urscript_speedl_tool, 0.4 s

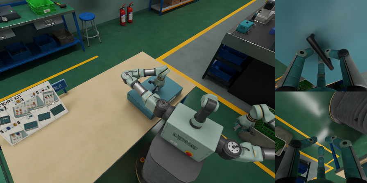R 770 913 447, 0 100 0, -80 0 60, 27, tips 0 -21 146, 19 11 147, -19 11 147. L 225 948 829, -5 100 7, -69 -9 71, 0, tips 0 8 141, 6 -2 141, -4 -2 140. Base. Camera 1062, 4 77 64, 100 -5 0

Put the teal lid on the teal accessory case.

speedl(in_tool([0.001, 0.001, -0.001, 0.00, 0.00, 0.00]), a=5) # right
rq_move(207) # right
set_thumb([0.000, 0.000, 0.000]) # right
set_index([0.000, 0.000, 0.000]) # right
set_middle([0.000, 0.000, 0.000]) # right
speedl(in_tool([0.001, 0.001, 0.000, 0.00, 0.00, 0.00]), a=5) # left
rq_move(253) # left
set_thumb([0.000, 0.031, 0.024]) # left
set_index([0.033, -0.020, 0.032]) # left
set_middle([-0.032, -0.019, 0.031]) # left
set_base([0.000, 0.000, 0.000])
